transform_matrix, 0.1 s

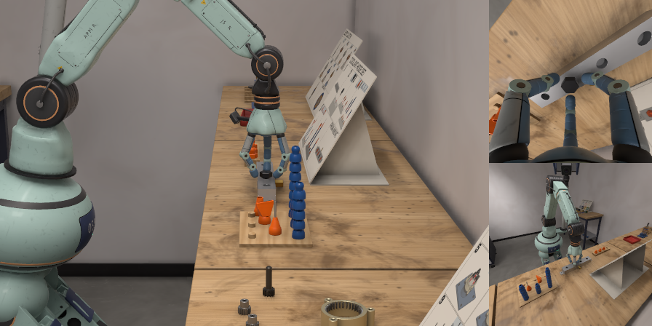R 468 -21 913, 0 0 -100, 91 42 0, 41, tips 0 -28 147, 25 14 147, -25 14 146. Base. Camera 405 -1854 1410, 1 97 -25, 100 -1 0
matrix: -0.420 0.908 -0.005 0.468 0.908 0.420 0.003 -0.021 0.004 -0.003 -1.000 0.913; gripper: 0.041; thumb: 0.000 -0.028 0.147; index: 0.025 0.014 0.147; middle: -0.025 0.014 0.146
base: 0.000 0.000 0.000

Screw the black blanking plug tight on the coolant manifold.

matrix: -0.786 0.618 -0.011 0.468 0.618 0.786 0.007 -0.021 0.013 -0.001 -1.000 0.913; gripper: 0.040; thumb: 0.000 -0.028 0.146; index: 0.024 0.014 0.147; middle: -0.024 0.014 0.147
